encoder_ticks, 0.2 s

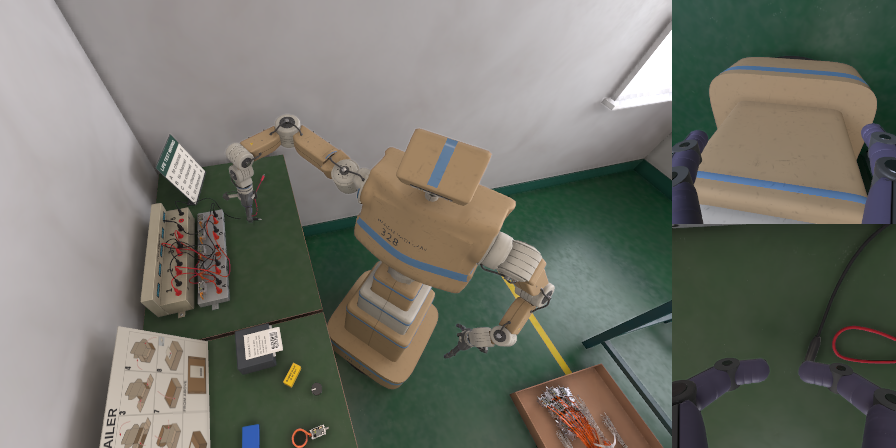R joints 66 106 -71 94 -78 9 -146, 202 -635 863, 10 3 -99, -69 -72 -9, 22, tips 0 -19 130, 0 19 130. L joints -32 28 -6 85 -45 -38 -122, 26 314 502, -13 -23 -96, 99 7 -15, 126, tips 0 75 146, 0 -74 147. Torso joints 445. Base. Camera 683 104 1890, -51 -33 -80, -57 82 2
2797,3249,1240,3118,1165,2151,392,22,0,-19,130,0,19,130,1681,2366,1976,3017,1532,1618,655,126,0,75,146,0,-74,147,445,0,0,2048

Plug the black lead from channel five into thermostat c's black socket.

2761,3230,1265,3082,1135,2150,372,22,0,-19,130,0,20,130,1681,2366,1976,3017,1533,1618,655,126,0,75,146,0,-74,147,445,0,0,2048
